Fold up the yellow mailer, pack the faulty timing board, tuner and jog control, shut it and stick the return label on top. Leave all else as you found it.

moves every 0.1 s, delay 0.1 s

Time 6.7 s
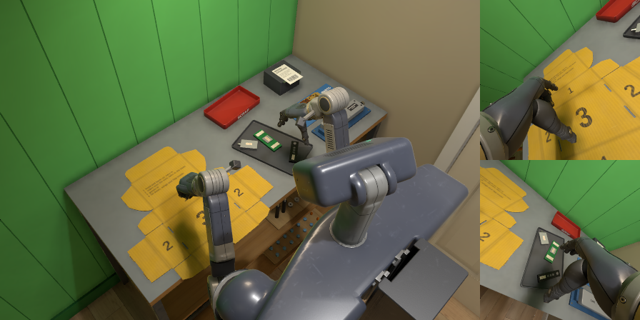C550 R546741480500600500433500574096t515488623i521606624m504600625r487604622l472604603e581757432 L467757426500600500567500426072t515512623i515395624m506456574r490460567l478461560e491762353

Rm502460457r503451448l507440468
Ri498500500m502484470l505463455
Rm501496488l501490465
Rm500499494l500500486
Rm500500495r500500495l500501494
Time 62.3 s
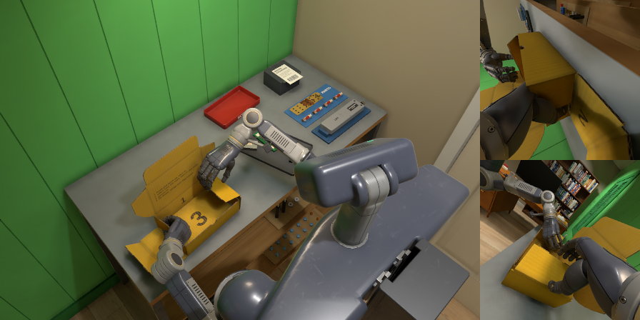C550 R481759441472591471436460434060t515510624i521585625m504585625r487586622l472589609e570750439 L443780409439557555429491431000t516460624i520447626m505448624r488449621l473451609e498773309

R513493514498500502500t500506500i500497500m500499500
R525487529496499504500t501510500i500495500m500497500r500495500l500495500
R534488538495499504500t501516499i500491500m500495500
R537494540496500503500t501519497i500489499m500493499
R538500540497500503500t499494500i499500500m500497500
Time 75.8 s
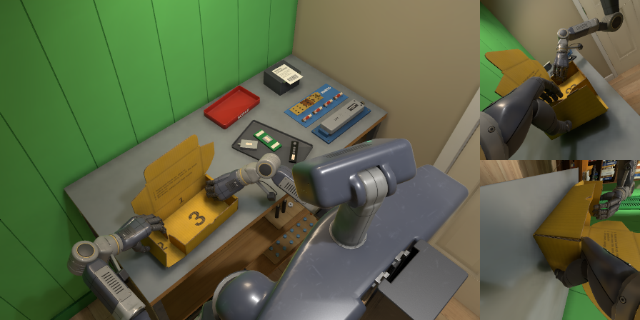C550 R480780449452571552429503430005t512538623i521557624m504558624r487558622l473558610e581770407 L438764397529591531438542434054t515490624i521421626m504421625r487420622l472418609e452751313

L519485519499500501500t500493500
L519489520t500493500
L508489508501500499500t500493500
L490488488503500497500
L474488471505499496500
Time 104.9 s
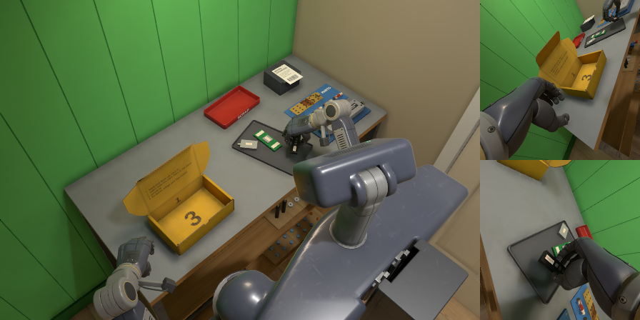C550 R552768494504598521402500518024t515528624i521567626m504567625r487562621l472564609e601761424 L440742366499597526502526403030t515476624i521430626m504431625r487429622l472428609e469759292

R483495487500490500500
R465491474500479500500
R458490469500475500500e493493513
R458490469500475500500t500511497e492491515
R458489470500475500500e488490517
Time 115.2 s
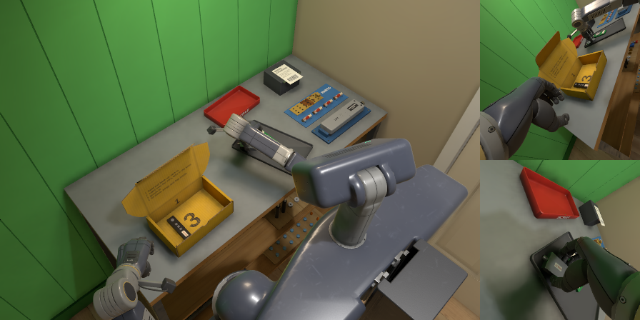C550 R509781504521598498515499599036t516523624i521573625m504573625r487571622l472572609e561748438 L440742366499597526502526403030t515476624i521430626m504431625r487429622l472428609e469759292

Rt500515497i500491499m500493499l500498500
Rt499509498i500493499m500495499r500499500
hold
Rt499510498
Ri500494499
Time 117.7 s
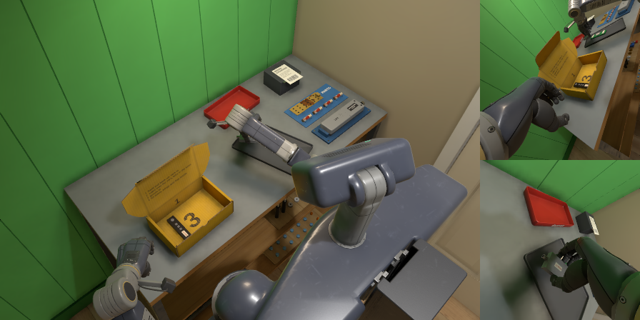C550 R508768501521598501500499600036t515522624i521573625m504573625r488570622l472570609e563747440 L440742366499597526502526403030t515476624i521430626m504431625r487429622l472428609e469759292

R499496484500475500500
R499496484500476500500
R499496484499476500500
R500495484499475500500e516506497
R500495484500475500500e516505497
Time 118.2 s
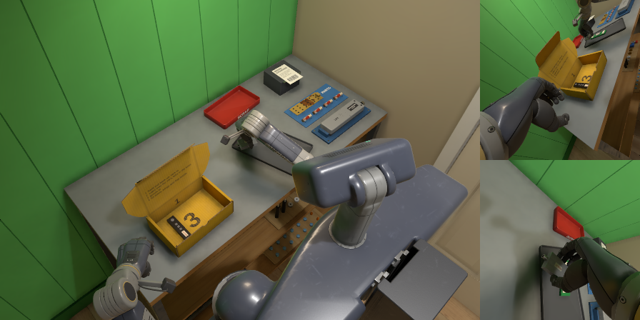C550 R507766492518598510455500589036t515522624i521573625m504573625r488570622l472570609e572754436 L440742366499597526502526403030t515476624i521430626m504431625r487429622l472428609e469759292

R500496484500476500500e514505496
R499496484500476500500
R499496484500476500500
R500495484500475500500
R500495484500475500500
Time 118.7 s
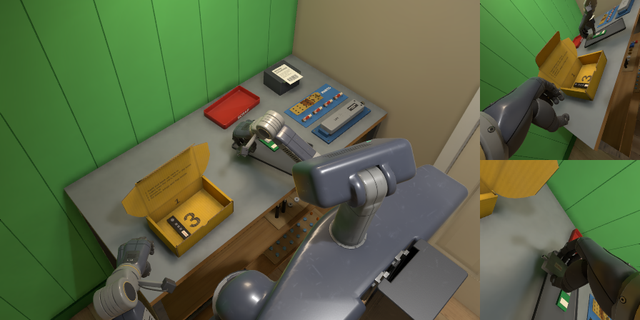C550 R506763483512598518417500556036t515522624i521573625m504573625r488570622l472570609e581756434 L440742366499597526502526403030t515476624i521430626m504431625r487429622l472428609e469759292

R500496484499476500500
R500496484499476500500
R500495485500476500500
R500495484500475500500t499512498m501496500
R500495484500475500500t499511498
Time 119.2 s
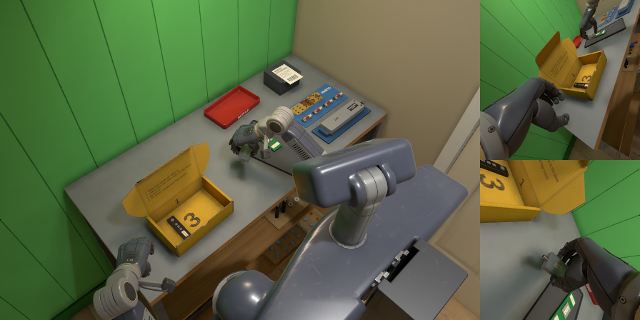C550 R505761475503598521401500513036t515522624i521573625m504573625r488570622l472570609e584756434 L440742366499597526502526403030t515476624i521430626m504431625r487429622l472428609e469759292

R499496484500476500500t500512498r500498500e503493508
R498496483500476500500t501513497i500493499m500494498
R497496483499476500500t501510498i500494499m500495498
R496496481499475500500t501512497r500498500
R493496479500475500500t501514497i499492499m500495499
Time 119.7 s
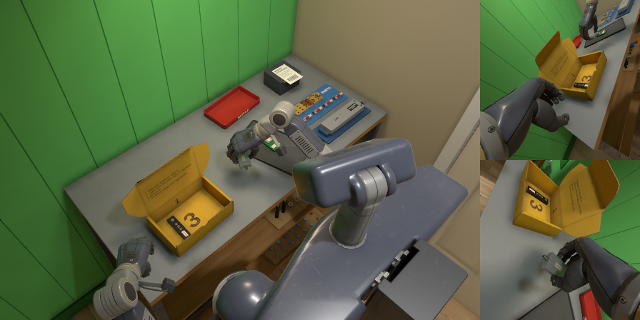C550 R503759466493598520406500467036t515522624i521573625m504573626r487569622l472570609e584753438 L440742366499597526502526403030t515476624i521430626m504431625r487429622l472428609e469759292

R489495475500476500500t501516496i499491498m500494498
R484496472500477500500t500510498i499494499m500495499
R476497467500482500500i500494499
R468499463500488500500
R463499462t500511498
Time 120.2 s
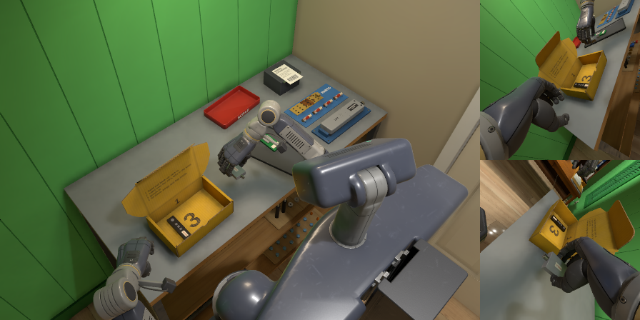C550 R493757451486598516426500432036t515522624i521573625m504573626r487568622l472570609e575749441 L440742366499597526502526403030t515476624i521430626m504431625r487429622l472428609e469759292

R462500463e474494500
R462501463500500500500e474493499
R462501464t500513498i500493499
R462502464t501514497m500495498r500498499
R465506466t501516496i500492498m500494498
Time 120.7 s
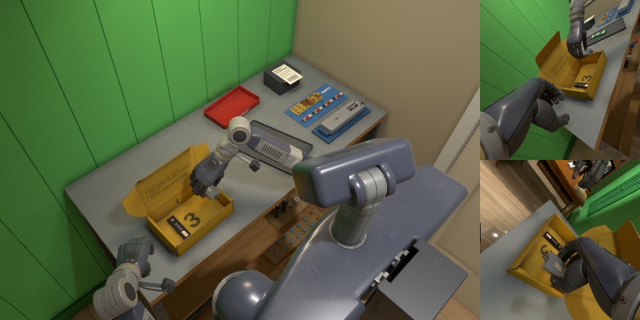C550 R473758433486598515428501430036t515522624i521573625m504573626r487568622l472570609e562746441 L440742366499597526502526403030t515476624i521430626m504431625r487429622l472428609e469759292

R475519476
R487532486
R496538494
R500537499
R501529501t499510498i499494499m500496499r500499500
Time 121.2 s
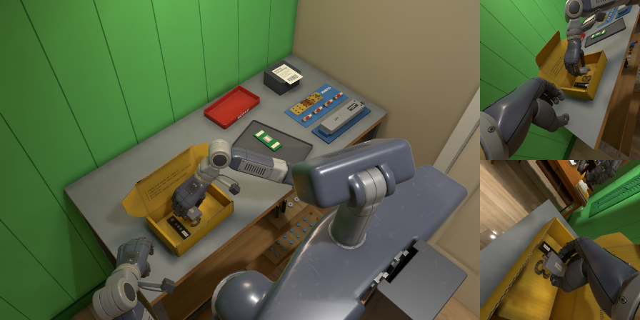C550 R461772422486598515428501430035t515522624i521573625m504573626r487568621l472570609e556750434 L440742366499597526502526403030t515476624i521430626m504431625r487429622l472428609e469759292

R501520499
R497511495
R494504492i500494499
R492500491e493495501
R492501491t500508498i500496499m500497499
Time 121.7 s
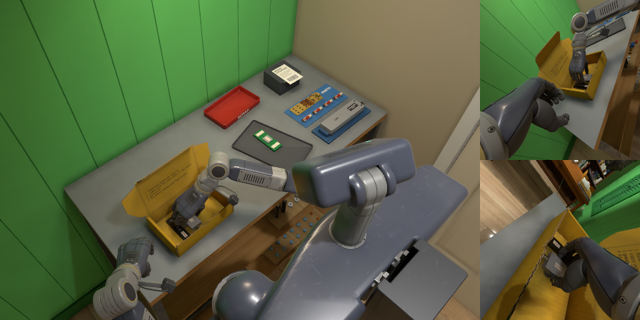C550 R459780420486598515428500430036t515522624i521573625m504573626r487568621l472570609e557752432 L440742366499597526502526403030t515476624i521430626m504431625r487429622l472428609e469759292

R496500494t500503500i500499500m500499500
R500499498t500499500i500501500m500501500r500501500l500501500
Rt500498500i500502500m500503500r500503500l500503500
Rt500497500i500504500m500504500r500505500l500504500
R501499500t500497500i500504500m500505500r500505500l500505500
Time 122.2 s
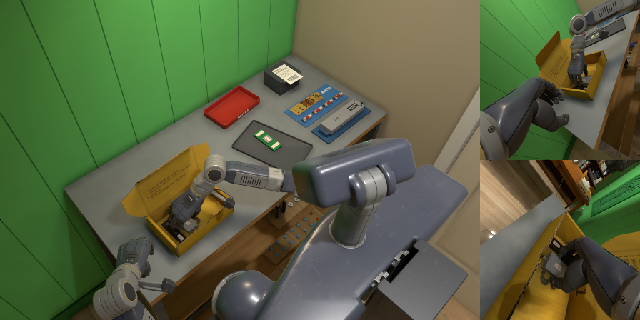C550 R457780418486598515428500430040t515519624i521574625m504574626r487570621l472572609e555751432 L440742366499597526502526403030t515476624i521430626m504431625r487429622l472428609e469759292

Ri500502500l500503500
Rm500502500
Rt500499500
Rt500499500r500503500l500503500
Rr500505500l500505500
Rt500499500
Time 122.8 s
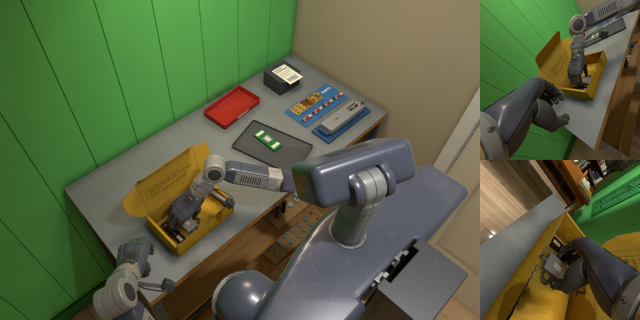C550 R457780418486598515428500430046t515517624i521577625m504578626r487575621l472577610e554751432 L440742366499597526502526403030t515476624i521430626m504431625r487429622l472428609e469759292

hold
hold
R502481500i500501500
R502463501
R503455502
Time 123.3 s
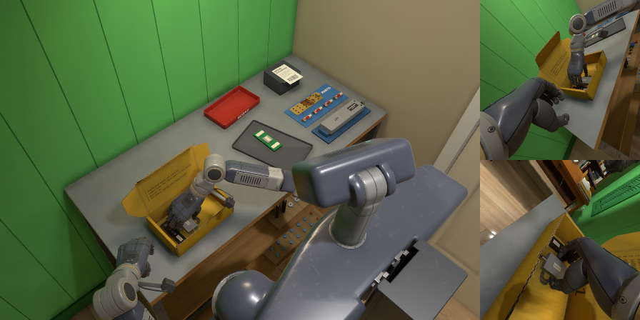C550 R457778418486598515428501430047t515516624i521577625m504578626r487578621l472580610e554750432 L440742366499597526502526403030t515476624i521430626m504431625r487429622l472428609e469759292

R506458504t500499500
R517469514
R528480525t500498500i500501500m500501499r500502500l501502500
R536490532t500499500e526503512
R539495534t500498500i500502500m500502500e530505510
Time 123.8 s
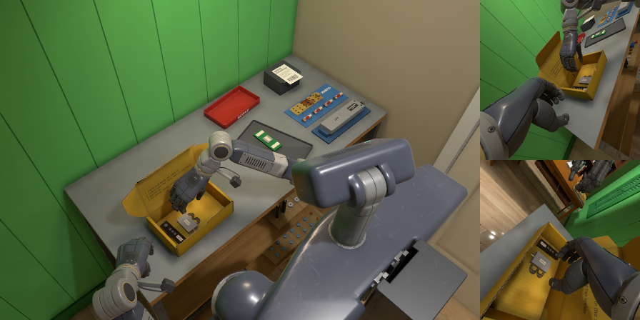C550 R464759424485598516428500430048t515515624i521578625m504579625r487579621l472581610e555745438 L440742366500597526502526403030t515476624i521430626m504431625r487429622l472428609e469759292

R539498534t500499500e529506507
R538497534t500498500i500502500m500502500r500502500l500501500e527505505
R539498534e526504504
R539498535i500502500l500502500e525502503
R537499537499500499500t500499500e522499504
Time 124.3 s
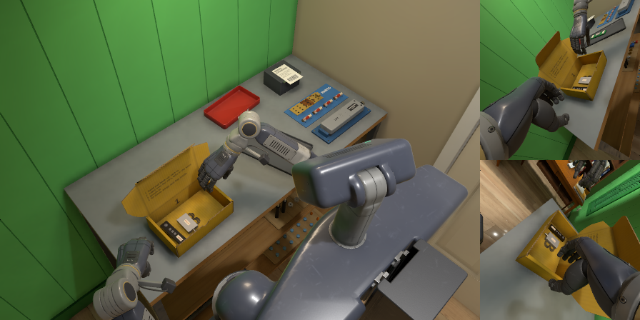C550 R487757444485598515428500430053t515513624i521581625m504581625r487582621l473583610e574748442 L440742366499597526502526403030t515476624i521430626m504431625r487429622l472428609e469759292

R535500538t500499500m500501500e519496505
R532501540498500498500e516493507
R529502542498500497500
R526505544497501497500
R523506546496501496500
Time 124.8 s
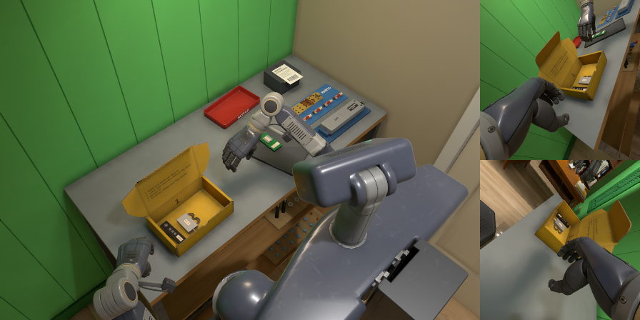C550 R504758466488599512428500430055t515512624i521582625m504582625r487582621l473585609e582744445 L440742366499597526502526403030t515476624i521430626m504431625r487429622l472428609e469759292

R521507546496501496500
R520507546496501496500
R520508546496500495500
R518507544497500496500
R512504527498501498500
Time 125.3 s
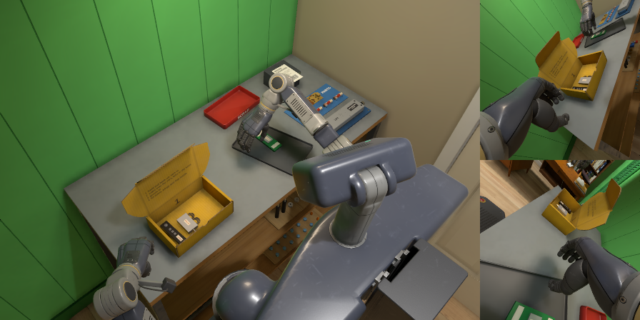C550 R516762491496600503428499431055t515512624i521582625m504582625r487582621l473585610e578730454 L440742366499597526502526403030t515476624i521430626m504431625r487429622l472428609e469759292

hold
hold
hold
R501500499
hold
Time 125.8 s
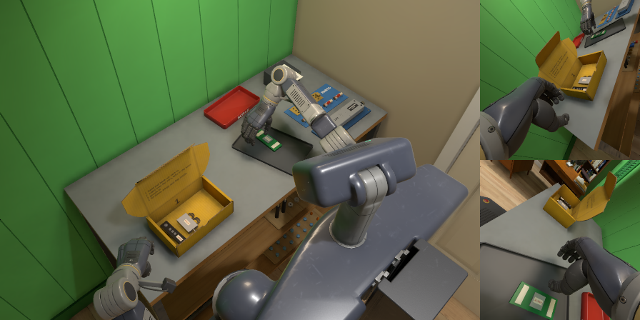C550 R518763496496600502427499432055t515512624i521582625m504582625r487582621l473585610e578729455 L440742366499597526502526403030t515476624i521430626m504431625r487429622l472428609e469759292

hold
R500501499
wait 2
R501499499
hold
B501496500
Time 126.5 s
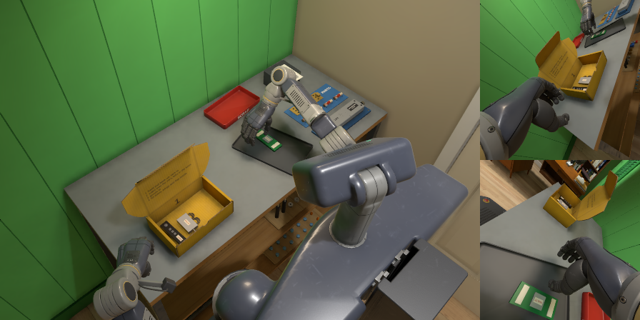C550 R518763496497600502427499432055t515512624i521582625m504582625r487582621l473585610e578729455 L440742366499597526502526403030t515476624i521430626m504431625r487429622l472428609e469759292

B504484500
B507469500
B509461500
B508464500
R502500500500500500500 B505477500
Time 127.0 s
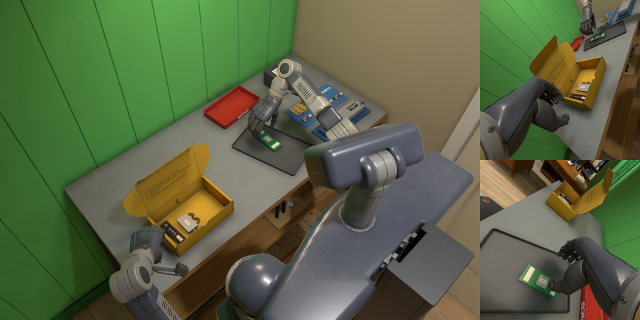C550 R527764509496600502427498432055t515512624i521582625m504582625r487582621l473585610e587729467 L450742380499597525502526403030t515476624i521430626m504431625r487429622l472428609e478759304

hold
hold
hold
hold
hold
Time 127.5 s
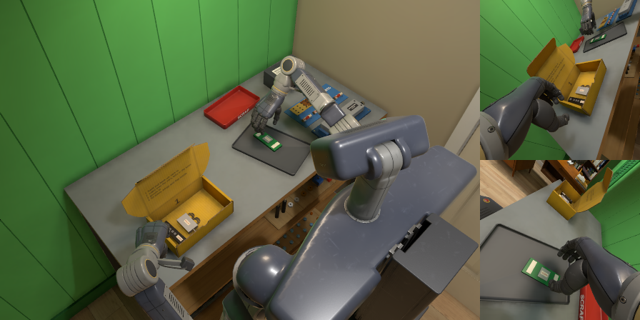C550 R527763509497600503427500431055t515512624i521582625m504582625r487582621l473585610e587729469 L449742379500596526503526404030t515476624i521430626m504431625r487429622l472428609e479759306

hold
hold
hold
hold
hold
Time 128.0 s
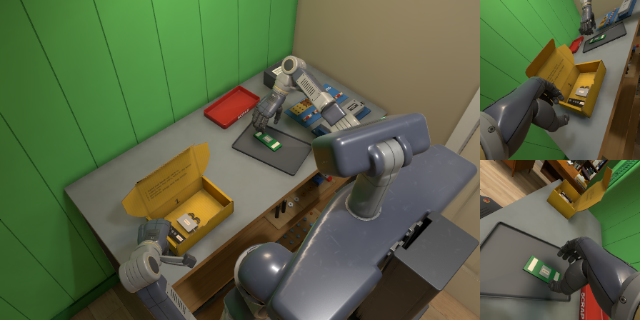C550 R528763510497600502427499432055t515512624i521582625m504582625r487582621l473585610e588729469 L450742380499597526502526403030t515476624i521430626m504431625r487429622l472428609e479759306

R500516499
R500532498
R500534498500501500500
R500528498
R500521498500500500500
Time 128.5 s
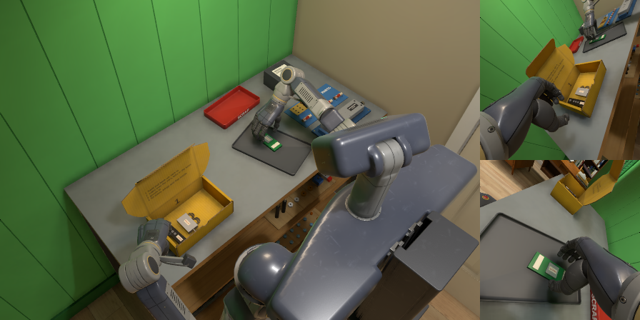C550 R527775509497600502426499432055t515512624i521582625m504582625r487582621l473585610e587733467 L450742380499597526502526403030t515476624i521430626m504431625r487429622l472428609e479759306

R500516499
R501508499
R501502499
hold
Rt501505500i500496500m500496500r501496500l500497500
Rt500511500i500489500m500489500r501489500l500489500
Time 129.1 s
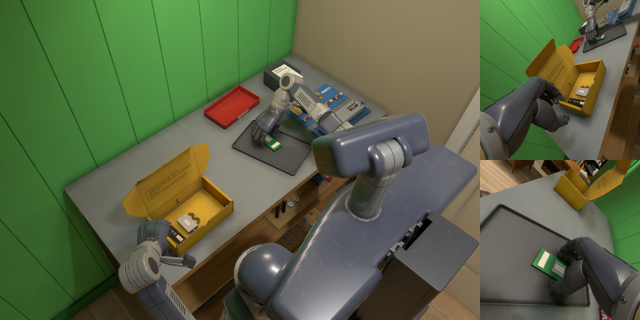C550 R527781509497600502427499432056t515512624i521582625m504582625r487582621l473585610e586735466 L450742380499597526502526403030t515476624i521430626m504431625r487429622l472428609e479759306

Rt501505500i500498500m500499500r500495500l500494500
Rt501511499i500497500m501500500r500497500l500496500
Rt501515498i500495500m500499500r500498500l500498500
Ri500494499
Rt501511498i500492499m500496499l500497500
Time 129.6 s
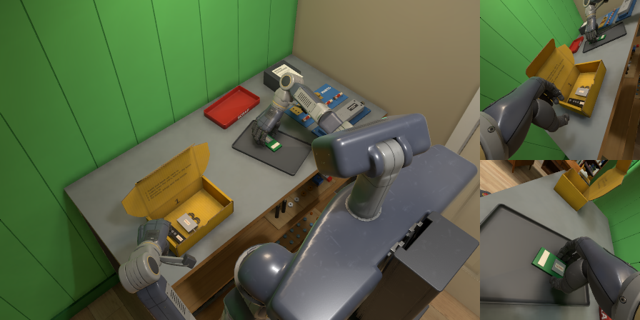C550 R527781509497600502427499432041t515520624i521576625m504577625r488574621l473576610e586735466 L450742380499597526502526403030t515476624i521430626m504431625r487429622l472428609e479759306

Rt501512498i500492499m500496499l500497500
hold
Rt500512498
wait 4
R501498499
R501495499
R501492500
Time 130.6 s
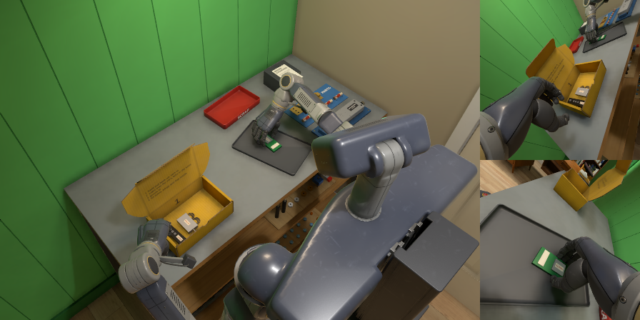C550 R527781509497600502427499432040t515521624i521575625m504575625r488574621l473572610e586735466 L450742380499597526502526403030t515476624i521430626m504431625r487429622l472428609e479759306

R500489499
R500486499
R501483499
R501478499
R501477499
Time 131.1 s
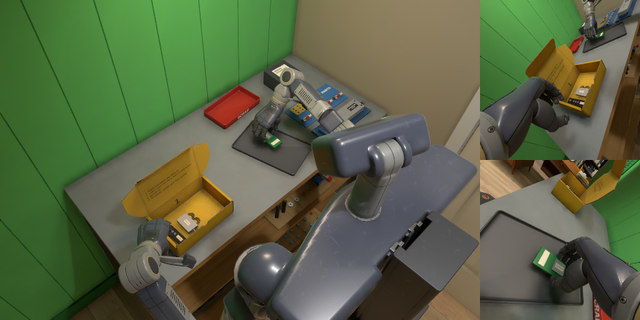C550 R527774509497600502427499432040t515521624i521575625m504576625r488573621l473572610e587733467 L450742380499597526502526403030t515476624i521430626m504431625r487429622l472428609e479759306

R501484499
hold
hold
hold
R491495479501500501500e505511495
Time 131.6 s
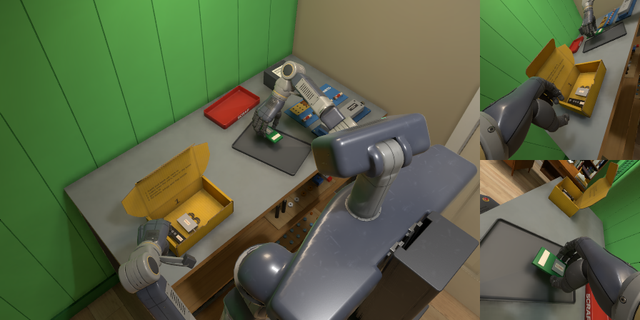C550 R527769509497600502427499432040t515521624i521575625m504576625r488573621l473572610e587732467 L450742380499597526502526403030t515476624i521430626m504431625r487429622l472428609e479759306

R482491459e508523488
R479489450502499501500e505525485
R479488450502499502500
R478489451501499502500
R478490452501499502500
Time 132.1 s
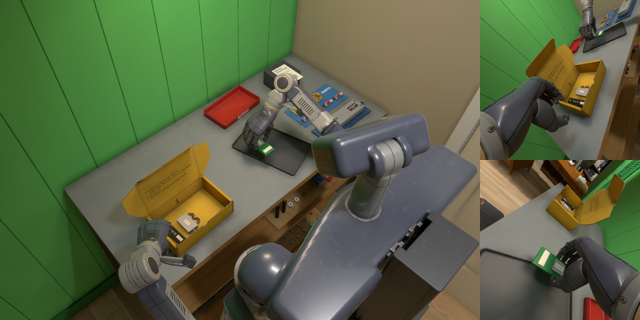C550 R516763485494600505427500431040t515521624i521575625m504576625r488573621l473572610e589744460 L450742380499597526502526403030t515476624i521430626m504431625r487429622l472428609e479759306

R479489452501499502500
R478489452501500502500
R475491454501500502500e488506493
R472494456e485502495
R468496458501499501500e480500496
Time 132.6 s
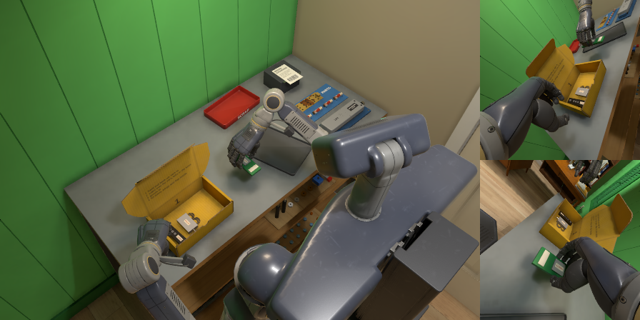C550 R502759460492599508428499431040t515521624i521575625m504576625r488573621l473572610e583748455 L450742380499597526502526403030t515476624i521430626m504431625r487429622l472428609e479759306

R465498460e476498496
R464500462
R463500464
R462500464
R463502464
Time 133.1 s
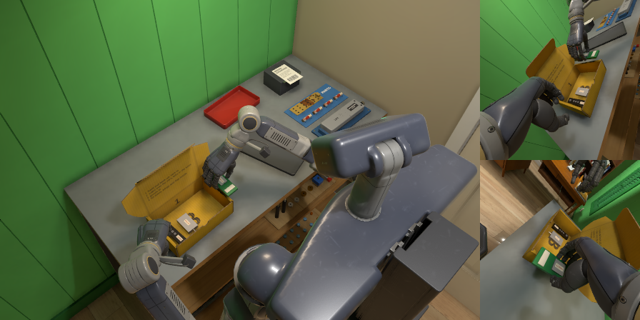C550 R481759440492599508428500430040t515521624i521575625m504576625r488573621l473572610e568746453 L450742380499597526502526403030t515476624i521430626m504431625r487429622l472428609e479759306

R466509468499500500500
R472517474498500499500
R483527485497500498500
R494533496496500497500
R500532501497500498500
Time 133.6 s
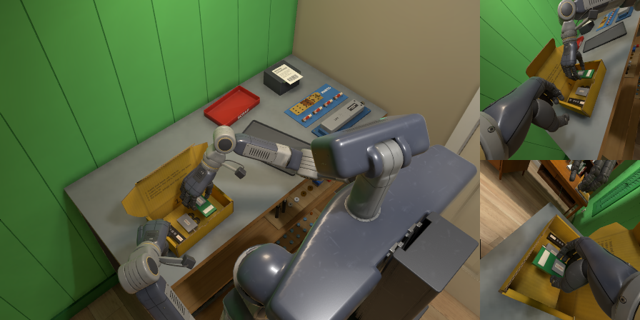C550 R468768429495600505428500430040t515521624i521575625m504576625r488573621l473572610e559745448 L450742380499597526502526403030t515476624i521430626m504431625r487429622l472428609e479759306

R501528502498500499500e504506497
R501523501499500499500
R502516500t500509499i500494499m501498500
R502508500t500503500i500498500m500499500
R502501500t500499500i500501500m500501500r500501500l500501500
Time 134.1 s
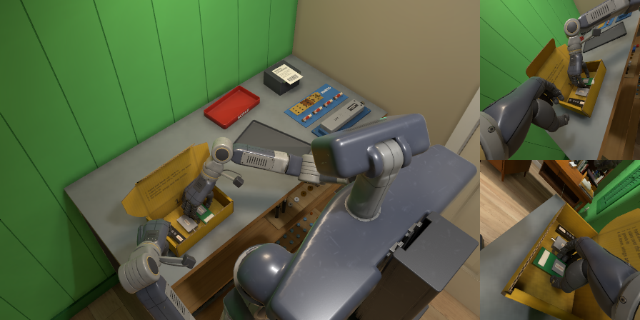C550 R468781429497600502428499430040t515520624i521575625m504576625r488573621l473572610e560748446 L450742380499597526502526403030t515476624i521430626m504431625r487429622l472428609e479759306

Rt500498500i500502500m500502500r500503500l500503500
R501500500t500497500i500504500m500504500r500504500l500504500
Rt500497500i500504500m500505500r500504500l500504500
Rr500503500
Ri500501500m500504500
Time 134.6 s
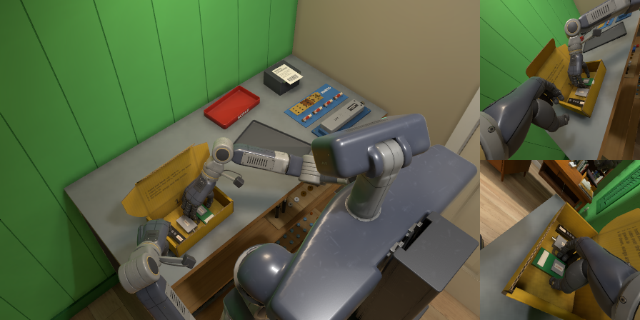C550 R468781429497600502428499430049t515516625i521580626m504580625r488578621l473577610e560749445 L450742380499597526502526403030t515476624i521430626m504431625r487429622l472428609e479759306

hold
hold
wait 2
R501498501
Rm499500500
Rt500498500m500498500r500502500l500505500
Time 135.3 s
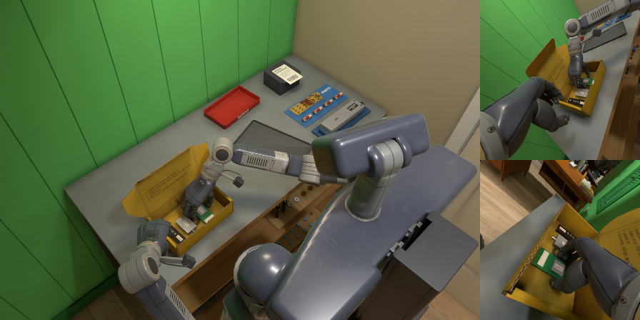C550 R468781429497600502428500430050t515516624i521580626m504582625r488579621l473577610e560749445 L450742380499597526502526403030t515476624i521430626m504431625r487429622l472428609e479759306

hold
hold
R502482500
R502464500
R502456500
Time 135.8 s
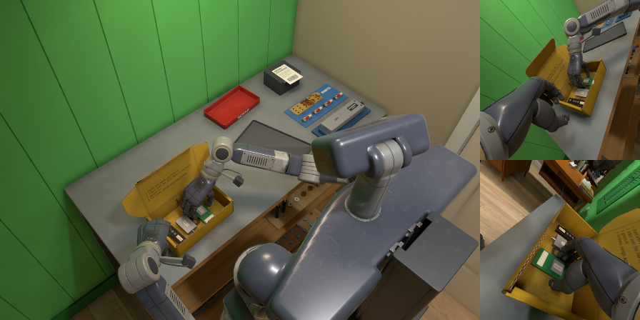C550 R468775429497600502428499430051t515514625i521580626m504580625r488580621l473582610e559746447 L450742380499597526502526403030t515476624i521430626m504431625r487429622l472428609e479759306

R504457501499502501500
R512462509497507503500
R521468518495512504500
R530478526493516506500e532514506
R534485530492519508500e540521500
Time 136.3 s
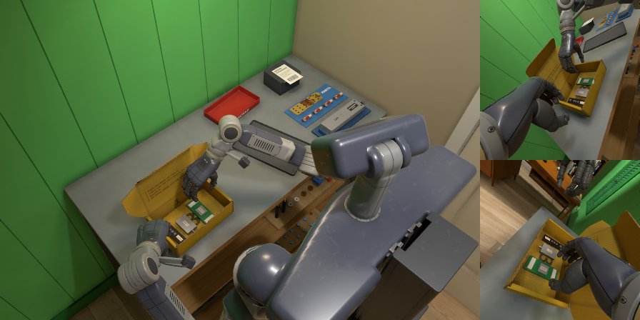C550 R474755434492600498420492440051t515514624i521580626m504580625r488580621l473582610e566746451 L450742380499597526502526403030t515476624i521430626m504431625r487429622l472428609e479759306

R536488531492521508500e540524493
R536489530492521507500t500501500i500499500r500499500e536523488
R536489532492520507500m500499500e533520486
R535489534492520508500t500503500i500497500m500497500r500497500l500498500
R533490537492520507500t500504500i500498500m500499500
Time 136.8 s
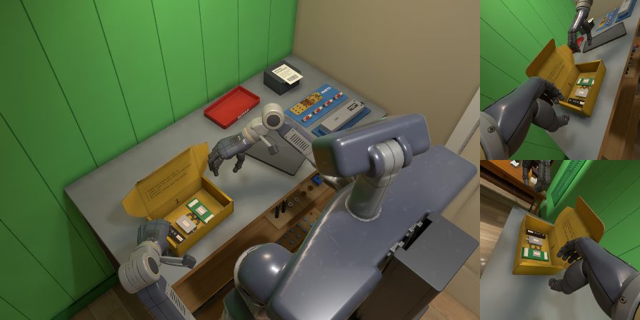C550 R491750449476597490407474473050t515515624i521580626m504580625r488580621l473582610e582757446 L450742380499597526502526403030t515476624i521430626m504431625r487429622l472428609e479759306

R531491539493519507500t500503500i500497500m500498500r500497500
R528491540494517506500t500502500m500500501r500497500l500496500
R525492539494515505500t501506499i500496499m500498500r500495500l500494500
R523493538494514505500t500504500i500495500m500495500l500497500
R522493537495514505500t500504500i500495500r500495500l500497500
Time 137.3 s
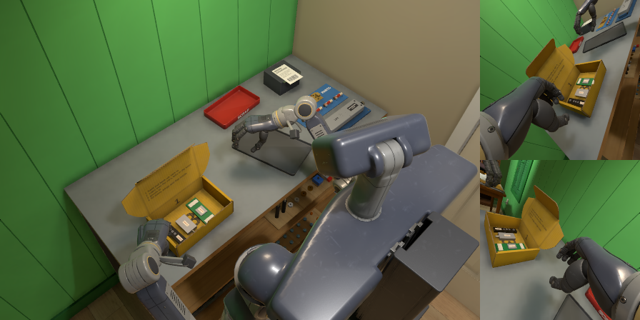C550 R508744472459590489409460512040t515521624i521574625m504577625r488574621l473576610e593762439 L450742380499597526502526403030t515476624i521430626m504431625r487429622l472428609e479759306

R522493536495513505500t500503500i500496500m500495500l500497500
R520493533495512505500i500497500m500495500
R513496521497508503500m500499500r500499500l500497500
R505498507t500506499i500496500m500499500
Rt500501500i500499500
